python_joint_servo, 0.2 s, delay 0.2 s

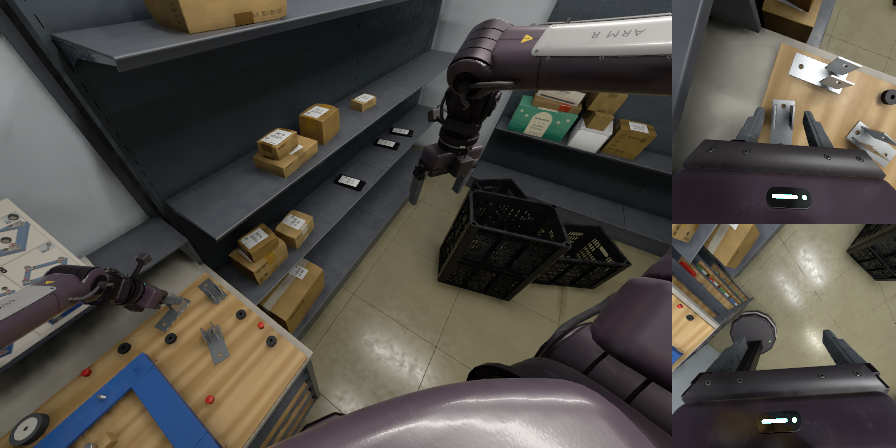R joints -27 130 23 99 -73 32 121, 468 -396 415, 0 0 -100, 0 -100 0, 110. L joints 74 39 -116 50 -32 20 -108, 632 331 81, 28 -25 -93, -66 -75 0, 56. Torso joints 922. Base. Camera 132 -27 792, 63 -23 -74, -34 -94 0
right.servo_j([-0.475, 2.262, 0.394, 1.730, -1.271, 0.564, 2.119])
right.gripper.move(0.110)
left.servo_j([1.291, 0.676, -2.024, 0.873, -0.559, 0.345, -1.877])
left.gripper.move(0.056)
torso.move(0.922)
base.move(0.000, 0.000, 0.000)

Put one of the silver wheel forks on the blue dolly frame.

left.servo_j([1.231, 0.623, -2.025, 0.784, -0.520, 0.358, -1.873])
